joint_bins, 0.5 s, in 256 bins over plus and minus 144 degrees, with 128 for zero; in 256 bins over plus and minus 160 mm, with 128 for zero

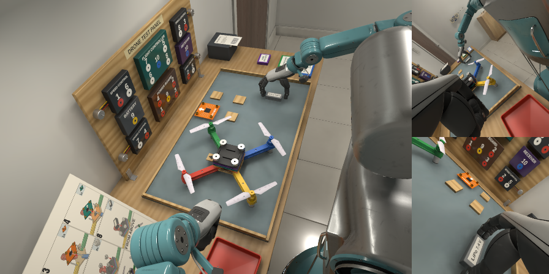R joints 69 98 -71 115 74 -37 22, 469 -461 31, -1 1 -100, 100 8 -1, 71, tips 15 3 125, 23 90 126, 6 90 126. L joints 133 71 -104 128 124 -62 -33, 396 195 182, 0 0 -100, -8 100 0, 0, tips 21 -44 80, 17 -47 124, 6 -43 74. Torso joints 171. Base. Camera 234 378 778, 38 -54 -75, -88 -47 -11

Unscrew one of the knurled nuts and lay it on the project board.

134 129 129 129 133 122 125 191 128 128 128 128 128 128 128 128 128 128 128 128 128 128 128 128 0 128 128 128 128 128 128 128 128 128 127 128 128 128
